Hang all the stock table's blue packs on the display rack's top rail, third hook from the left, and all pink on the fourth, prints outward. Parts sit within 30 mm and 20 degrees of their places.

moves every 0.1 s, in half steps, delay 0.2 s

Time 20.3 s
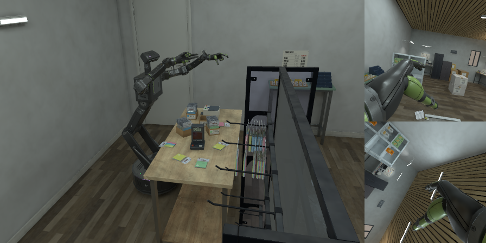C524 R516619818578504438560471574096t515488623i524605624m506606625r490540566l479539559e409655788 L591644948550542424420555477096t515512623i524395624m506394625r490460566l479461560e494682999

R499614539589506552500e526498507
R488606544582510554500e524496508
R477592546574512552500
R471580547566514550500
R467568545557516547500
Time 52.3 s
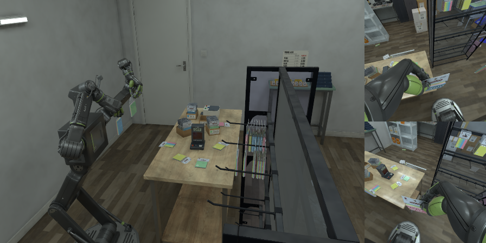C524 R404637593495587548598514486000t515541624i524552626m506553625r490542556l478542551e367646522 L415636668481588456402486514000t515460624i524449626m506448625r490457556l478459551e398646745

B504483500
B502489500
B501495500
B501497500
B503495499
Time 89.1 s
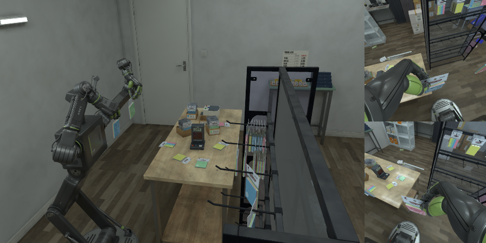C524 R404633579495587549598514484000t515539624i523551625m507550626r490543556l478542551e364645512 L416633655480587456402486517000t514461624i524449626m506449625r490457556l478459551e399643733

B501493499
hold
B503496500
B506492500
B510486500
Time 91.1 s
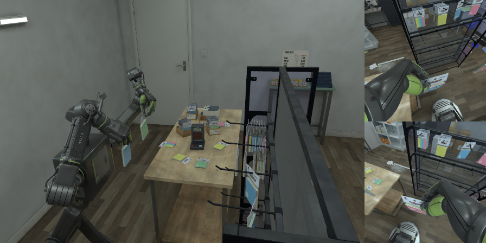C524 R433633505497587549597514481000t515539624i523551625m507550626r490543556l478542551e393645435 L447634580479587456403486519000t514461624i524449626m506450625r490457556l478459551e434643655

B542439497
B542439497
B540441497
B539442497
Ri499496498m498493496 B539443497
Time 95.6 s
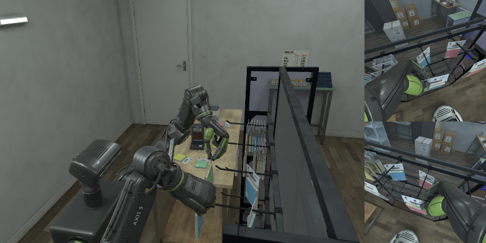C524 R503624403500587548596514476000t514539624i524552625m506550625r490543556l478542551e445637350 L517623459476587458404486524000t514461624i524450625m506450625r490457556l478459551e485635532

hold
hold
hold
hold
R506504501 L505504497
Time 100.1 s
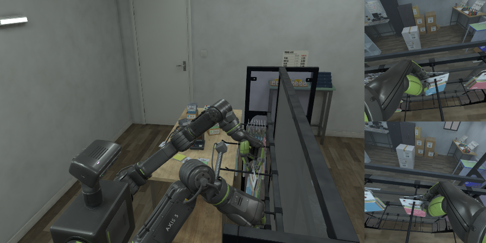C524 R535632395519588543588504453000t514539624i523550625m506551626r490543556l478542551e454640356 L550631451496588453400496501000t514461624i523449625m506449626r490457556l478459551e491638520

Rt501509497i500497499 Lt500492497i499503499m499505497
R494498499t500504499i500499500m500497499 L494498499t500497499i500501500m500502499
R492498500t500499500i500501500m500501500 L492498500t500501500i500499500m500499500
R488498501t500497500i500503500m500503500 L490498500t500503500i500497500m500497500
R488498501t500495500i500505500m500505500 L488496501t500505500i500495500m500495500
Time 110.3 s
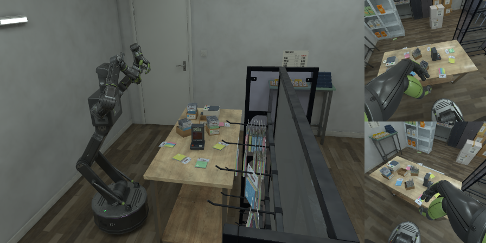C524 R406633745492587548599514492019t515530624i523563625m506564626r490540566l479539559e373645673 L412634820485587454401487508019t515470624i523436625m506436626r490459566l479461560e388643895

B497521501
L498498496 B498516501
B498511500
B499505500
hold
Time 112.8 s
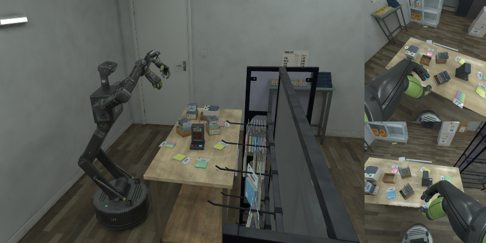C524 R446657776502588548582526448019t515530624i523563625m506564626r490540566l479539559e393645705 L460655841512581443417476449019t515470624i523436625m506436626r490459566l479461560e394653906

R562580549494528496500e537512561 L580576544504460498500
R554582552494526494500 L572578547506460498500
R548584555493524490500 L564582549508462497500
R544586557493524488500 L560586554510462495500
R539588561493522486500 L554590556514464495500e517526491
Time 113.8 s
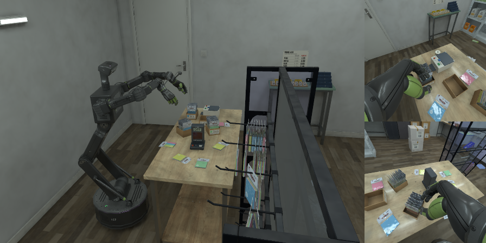C524 R474704808537588530554505416019t515530624i523563625m506564626r490540566l479539559e411659744 L497702872548585478468493405019t515470624i523436625m506436626r490459566l479461560e404669903

R509584509e515600519 L511586537508488495500
R509570485500502496500e508586493 L504572528
R506552479 L501554518
R503538486 L499540512
R501514492 L499516508
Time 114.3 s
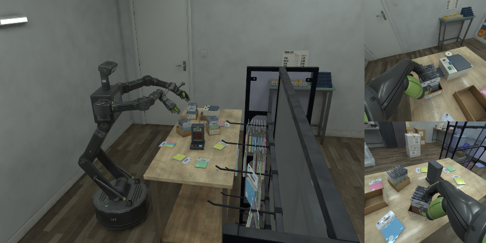C524 R477724811545585527551500414019t515530624i523563625m506564626r490540566l479539559e414679749 L501724882552585488478500403019t515470624i523436625m506436626r490459566l479461560e405676903

R498504496
hold
hold
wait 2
R500496496 L498496496
hold
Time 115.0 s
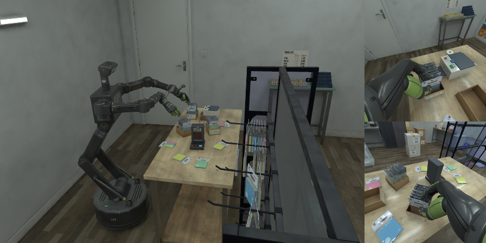C524 R477728810545585527551500414019t515530624i523563625m506564626r490540566l479539559e415683748 L502727883552585488478500403019t515470624i523436625m506436626r490459566l479461560e405679903

L498496496
hold
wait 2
R501512492502498500500e500522494 L498508506500502500500
R507526485502496500500e499538486 L499520512
R507530485 L499526514
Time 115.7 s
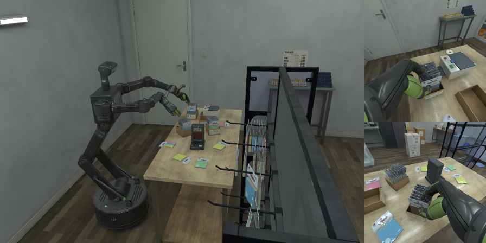C524 R478727810546585527551500414019t515530624i523563625m506564626r490540566l479539559e415685747 L502727883552585488477500403019t515470624i523436625m506436626r490459566l479461560e405679903

R505526488 L499526510502500500500
R503524490 L499524510
R501524490 L499524508e504508498
R501526490 L499524508500500500500e504506496
R503526490 L498524506
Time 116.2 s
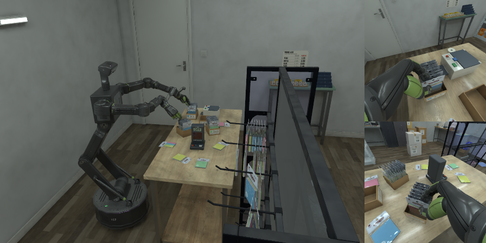C524 R480736807545585528553500415019t515530624i523563625m506564626r490540566l479539559e414691744 L502735887551585488477500403019t515470624i523436625m506436626r490459566l479461560e404682904

R503520490 L498520506
R501514492 L500512504
L498506502
hold
hold
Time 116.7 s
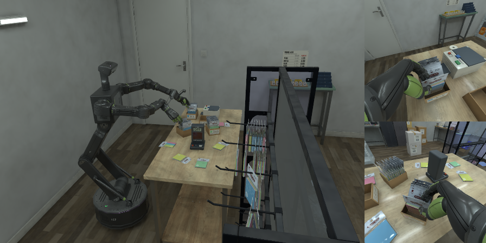C524 R481742805545585528553501415019t515530624i523563625m506564626r490540566l479539559e414694744 L503741889551585488477500403019t515470624i523436625m506436626r490459566l479461560e405684904

hold
hold
Rt500505500i500496500m500494499 Lt500496501i500504501m500505500
hold
R496498498i500496500 L498496496t500496500i500505500m500506500
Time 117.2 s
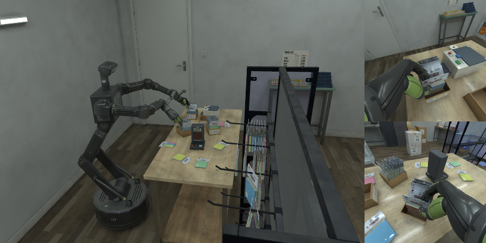C524 R481742805545585528553501415019t515530624i523563625m506564626r490540566l479539559e414694744 L503741889551585488477500403019t515470624i523436625m506436626r490459566l479461560e404684904

Rt500504500i500495500m500496500 Lt500494500i500507500m500506500
Rt500504500m500496500 Lt500494500i500507500m500506500
Rt500504500i500495500m500496500 Li500507500m500506500
Rt500504500i500495500m500496500 Lt500495500i500506499m500505500
Rt500504500i500495500m500496500 Lt500498499i500503499m500502499
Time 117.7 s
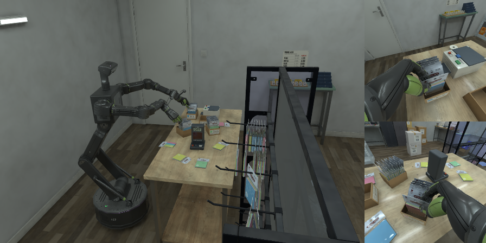C524 R481742805545585528553500415004t515537624i524556625m506556625r490540566l479539559e414694744 L503741889551585488477500403002t515462625i524445626m506446626r490459566l479461560e405684904

Rt500504500m500496500 Lt501493497i499504498m500502498r500500499l500500499
Rt500503499i499498499m500500499 Lt501489496i499505498m500504497r500500497l500500497
Rt501508497i499497498m500499498r500500498l500500498 Lt501488496
Rt501512495i499495497m500497497r500500497 Li499505498m499505497r500500497
Ri499495498l501500497 Lr500500497l501499498
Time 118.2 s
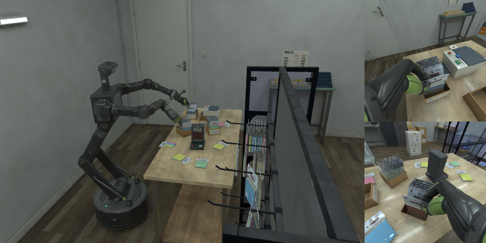C524 R481742805545585528553501415000t515539625i524553626m506553625r490540566l479539559e414694744 L503741889551585488477500403000t515460624i524448626m507448625r490459564l479461558e405684904

Ri499494498m499495498r500500497 Ll501499498
Ri498494498r500500497l501501498 L496496496i498506498r500500497l501499498
Rl500500498 Lm500505498l500500498
Rr500500497l500500498 Lr500499497l500500498
hold
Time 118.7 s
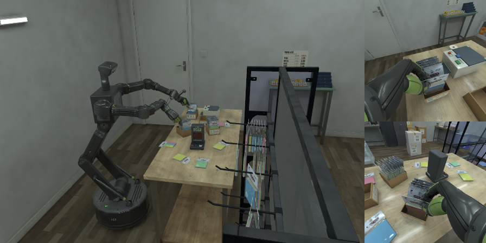C524 R481742805545585528553501415000t515541624i524552625m506553624r490540561l479540556e414694744 L502741889551585488477500403000t515460624i524448626m506448625r490459560l479460555e405684904

R498498500r500501497l500501498 Lr500499498l500499498
hold
R496498498
Rr500501498l500501498 Lr500499499l500499499
hold
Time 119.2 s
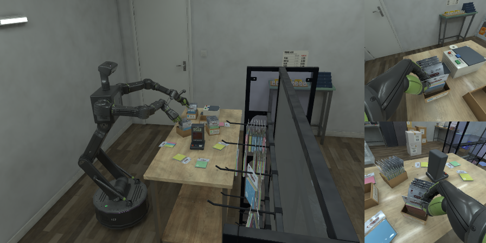C524 R481742805545585528553500415000t515541624i523552625m506553624r490541558l479541553e414694744 L502741889551585488477500403000t515460624i524449626m507448625r490459557l478459552e405684904

R498492498 L498492496
R498478498r499502499 L498478496
R496460500 L498458496
R496442498e504466504 L496440496
R496424500 L496424496
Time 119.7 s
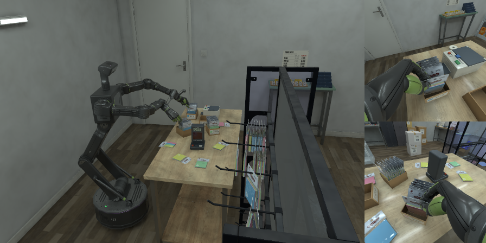C524 R481739805545585528553501415000t515540624i523552625m506553624r490543556l478542551e414692744 L503738888551585488477500403000t515460624i524449626m507448625r490458556l478458551e404683904

R496406500 L498404494e500462498
R494394496 L497390492e500458496
R493386488500500502500 L495384482498504502500e500458494
R492388473500496506500 L488388469492510503500e496456496
R486398447499492514500 L480396449486518503500
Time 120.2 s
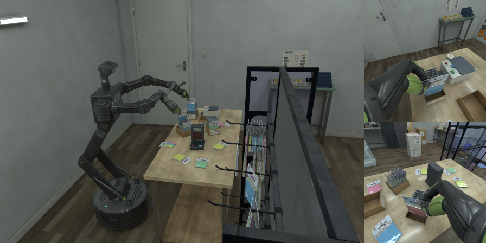C524 R480716805545585528553501415000t515540624i523552625m506553624r490543556l478542551e415678743 L502715887551585488476500403000t515460624i524449626m507448625r490458556l478458551e403673904

R476402428501488518500 L471402434482524505500
R468406424503484518500e483448431 L462408425482528505500
R459406429503482518500e473436430 L454410427484532505500
R449404436505480516500e469442434 L447412430488534505500
R443406442505478514500e469458440 L443414436488534503500
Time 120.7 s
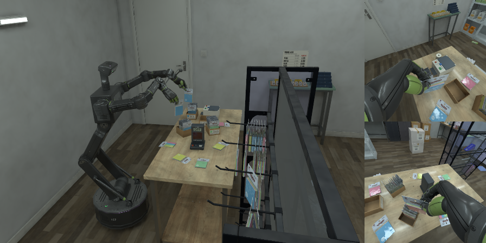C524 R474689790529590533561509421000t515540624i523552625m506553624r490543556l478542551e410663726 L495688871543584466457486411000t515460624i524449626m507448625r490458556l478458551e400663905

R438410445505476510500e463456439 L439416438490534503500
R432414447507474508500e457454437 L433418439492534503500
R426416449506474506500e449454438 L429422439494536502500
R420420452506472504500e447460442 L423424442494536500500t502489496r499499499
R414422456504470502500e448470446 L416426444496538500500
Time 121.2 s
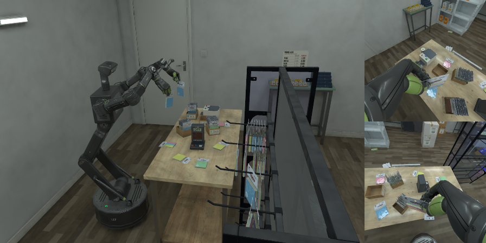C524 R457665776512590543575520437000t515540624i523552625m506553624r490543556l478542551e399650708 L478666853527581448432478430000t515460624i524449626m507448625r490458556l478458551e396656906

R411428459504470500500e444472448 L412430451500538500500
R407432459504468498500e444480448 L408436455502540498500
R403436459504468496500e448490452 L402440457502540498500
R401442461504468496500e442490454 L399444462504540498500
R401448463502468494500e443494456 L395448464506540498500
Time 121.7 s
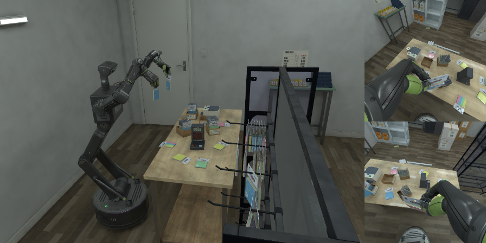C524 R433646764500588548590521461000t515540624i523552625m506553624r490543556l478542551e384644693 L454648839508581442412479459000t515460624i524449626m507448625r490457556l478458551e392650907

R403458467501468492500e451502462 L389452468508540497500
R416468472501472492500 L392458474508540495500
R436476479500480494500 L398468482508538495500
R459484487500486496500 L413478487510532497500
R482492495 L431484491508524497500e488484499
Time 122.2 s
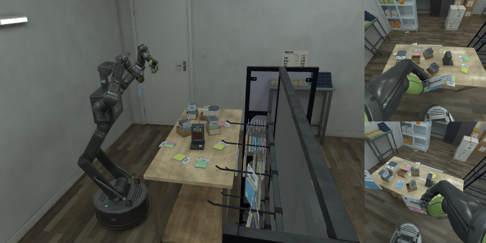C524 R408635756493587548598515488000t515540624i523552625m506553624r490543556l478542551e371644684 L424636831491585448402484492000t515460624i524449626m507448625r490457556l478458551e388645907

L454488496504516500500
L478494500502508500500
hold
L498498500
hold
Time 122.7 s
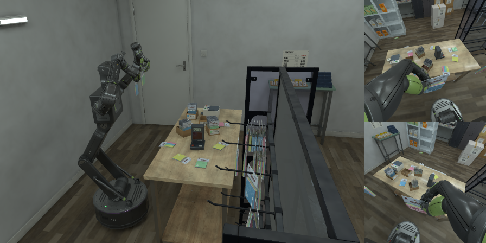C524 R405633754492587548599514492000t515540624i523552625m506553624r490543556l478542551e371644683 L411633830484588454401486508000t515460624i524449626m507448625r490457556l478458551e386643906

hold
hold
R496498502 L496498502
R496498502
R496498502
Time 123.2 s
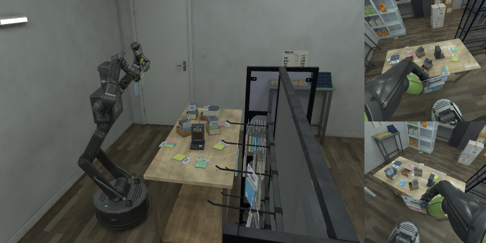C524 R405633754492587548599514492000t515540624i523552625m506553624r490543556l478542551e371644683 L411633830484587454401486508000t515460624i524449626m507448625r490457556l478458551e386643906

hold
hold
hold
hold
hold
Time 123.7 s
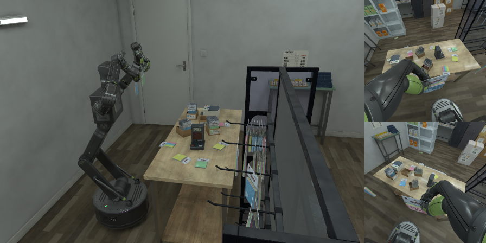C524 R405633755492587548599514492000t515540624i523552625m506553624r490543556l478542551e371644683 L411633830484587454401486508000t515460624i524449626m507448625r490457556l478458551e386643906

hold
hold
hold
hold
hold
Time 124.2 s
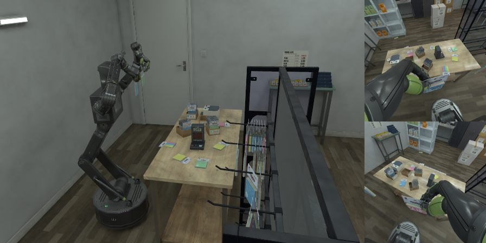C524 R405633755492587548599514492000t515540624i523552625m506553624r490543556l478542551e371644683 L411633830484587454401486508000t515460624i524449626m507448625r490457556l478458551e386643906

hold
hold
hold
hold
hold
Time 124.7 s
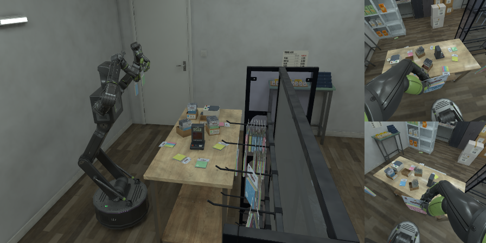C524 R405633755492587548599514492000t515540624i523552625m506553624r490543556l478542551e371644683 L411633830484587454401486508000t515460624i524449626m507448625r490457556l478458551e386643906

B500497500
B501492499
B502487499
L497498492 B503481499
B503475498
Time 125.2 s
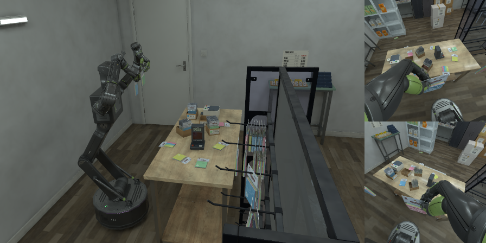C524 R405633754492588547599514492000t515540624i523552625m506553624r490543556l478542551e371644680 L411633829484587454401486508000t515460624i524449626m507448625r490457556l478458551e387643903

B504469498
Rt500510497m500496499 B505464498
B506459497
B506455496
B506451496
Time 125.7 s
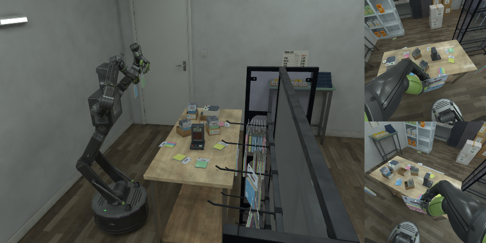C524 R405633736492588548599514491000t515540624i523552625m506553625r490543556l478542551e370644662 L412633811484587454401486508000t515460624i524449626m507448625r490457556l478458551e389643885

B507447496
B508443496
B508441496
B508439496
B508436496
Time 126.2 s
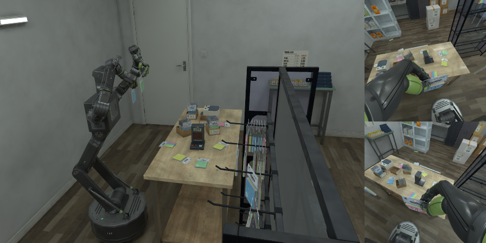C524 R406633707493588548599514490000t515540624i523552625m506553625r490543556l478542551e370644632 L414633782483587454401486510000t515460624i524449626m507448625r490457556l478458551e391643855

B508435495
B509435495
B509435495
B508435495
B508435495
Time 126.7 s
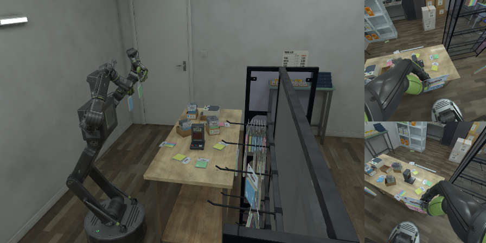C524 R406633670494587548598514488000t515540624i523552625m506553625r490543556l478542551e369644596 L415633745482587455402486512000t515460624i524449626m507448625r490457556l478458551e394643819

B509437496
B508439496
B508441496
B507444496
Rt502510496m500496498 B507447496
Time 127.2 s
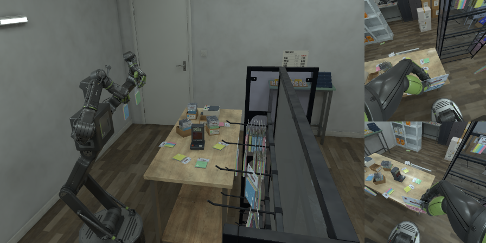C524 R405634634494587548598514486000t515540624i523552625m506553625r490543556l478542551e367644562 L416633708481588455402486513000t515460624i524449626m507448625r490457556l478458551e396643783

B506452496
B506456497
B505461498
B505466498
B504470498
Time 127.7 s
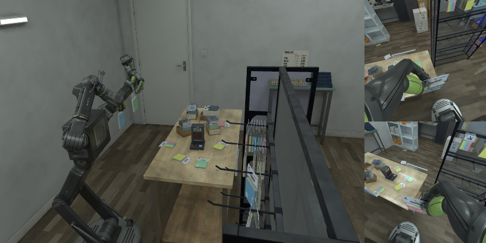C524 R404634605495587548598514485000t515540624i523552625m506552625r490543556l478542551e365644535 L416633680481588456402486514000t515460624i524449626m507448625r490457556l478458551e397643757

B503476498
B502482498
B502488499
B501493500
B501497500
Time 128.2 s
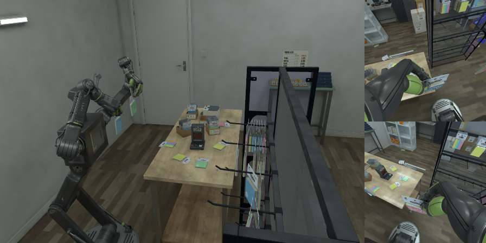C524 R404634591495587548598514484000t515540624i523552625m506552625r490543556l478542551e364644523 L416633666481588456402486515000t515460624i524449626m507448625r490457556l478458551e398643744

B503496499
B506491499
B510486499
B513480498
B516475497
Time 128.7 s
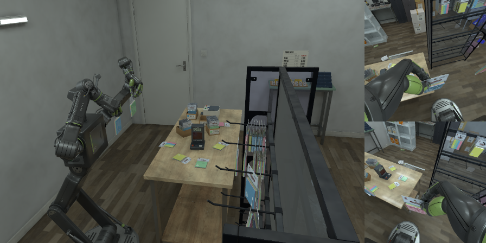C524 R405633590496588548598513484000t515540624i523552625m506552625r490543556l478542551e366644519 L417633664481587455402486515000t515460624i524449626m507448625r490457556l478458551e400643740

B519471497
B522467497
B524463497
B526460496
B529456496
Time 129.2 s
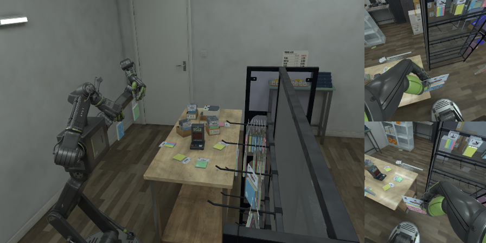C524 R412633571496588548598514483000t515540624i523552625m506552625r490543556l478542551e373644500 L425633645480587456402486516000t515460624i524449626m507448625r490457556l478458551e409643721

B532452495
B533449495
B535446495
B536444495
B538442494
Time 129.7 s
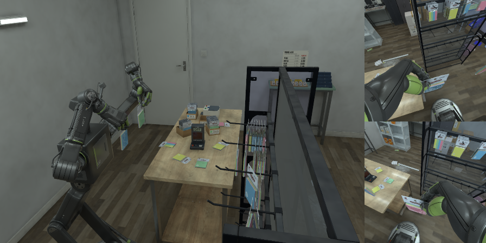C524 R422633545497588548597514482000t515540624i523552625m506552625r490543556l478542551e380644477 L436633619479587456403486518000t515460624i524449626m507448625r490457556l478458551e420643698

B539441494
B540439494
B540438494
B540438494
B540438494
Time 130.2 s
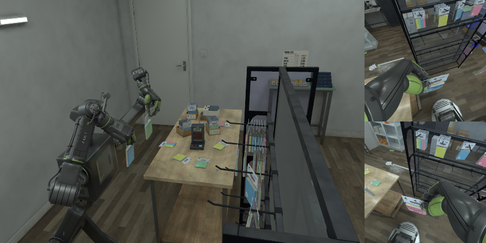C524 R437633505498588548597514479000t515540624i523552625m506552625r490543556l478542551e395644434 L453633579478587457403486520000t515460624i524449626m507448625r490457556l478458551e440643653

B540438494
L496498501 B540440494
Ri499495498m499495497 B540440495
B538442495
B537443495
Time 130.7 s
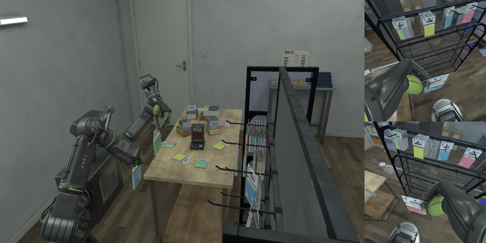C524 R449633466499587548596514477000t515540624i523552625m506552625r490543556l478542551e406644397 L467633539477588457404486522000t515460624i524449626m507448625r490457556l478458551e456643615

B535446494
B533449495
B531452495
B529455496
B527459496
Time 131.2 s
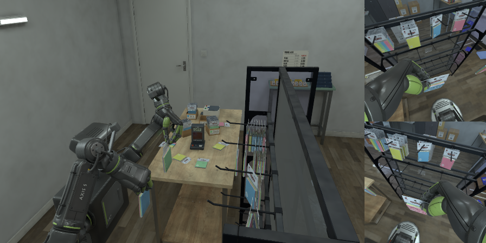C524 R460634431500587549596514475000t515540624i524552625m506552624r490543556l478542551e415644364 L480633503476588458404486524000t515460624i524449626m507448625r490457556l478458551e469643581

B525463497
Rm500496498 B522467497
B519471497
B516475497
B513480498
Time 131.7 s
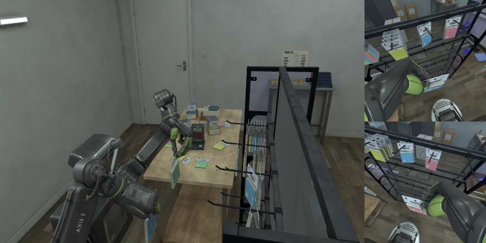C524 R468634406501587549596514474000t515540624i524552625m506552624r490543556l478542551e421644341 L488633479476588458404486526000t515460624i524449626m507448625r490457556l478458551e478643558

B510485499
B506490499
B503495499
hold
hold
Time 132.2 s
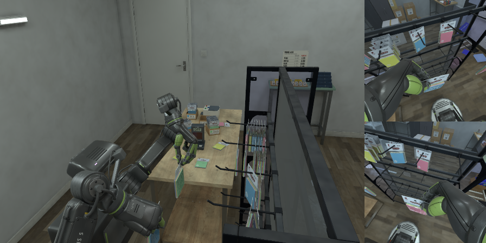C524 R471634396501587549595514474000t515540624i524552625m506552624r490543556l478542551e423644333 L491633469476588458405486526000t515460624i524449626m507448625r490457556l478458551e481643549

hold
hold
hold
hold
hold
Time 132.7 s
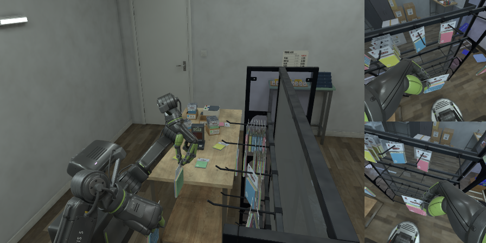C524 R470633397501588548595514473000t515540624i524552625m506552624r490543556l478542551e423644333 L491633469476587458405486526000t515460624i524449626m507448625r490457556l478458551e482643549

hold
hold
hold
L498498501
R504498501 L502496499
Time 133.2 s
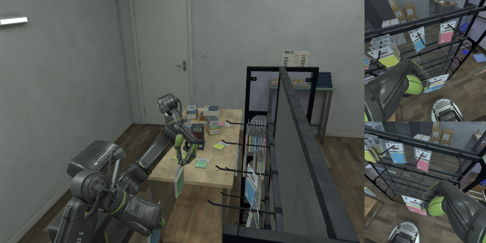C524 R470633397501587548595514474000t515540624i524552625m506552624r490543556l478542551e423644333 L491633469476587458405486526000t515460624i524449626m507448625r490457556l478458551e482643549

R518492503 L515492494
R536486509 L528488488
R554482514 L543482482
R567480517500498500500 L553478481500498500500
R569478516 L554476479
